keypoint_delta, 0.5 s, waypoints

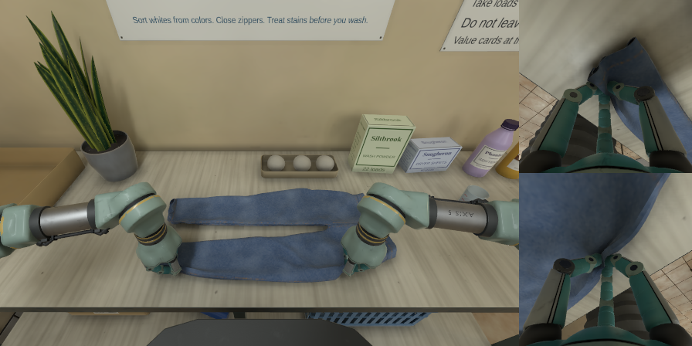R 232 573 279, 0 100 0, 23 0 -97, 0, tips 0 -13 146, 5 0 147, -3 5 147. L -223 574 279, 0 100 0, 14 0 99, 0, tips 0 11 146, 5 -5 146, -4 -4 147. Base. Head 0 42. Camera 1450, 0 67 74, 100 0 0

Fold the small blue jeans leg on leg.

R498478505491500541510500457t500529480i463482464m534478464 L501480506505501540494501459t500470480i467521466m535523464 B500500500
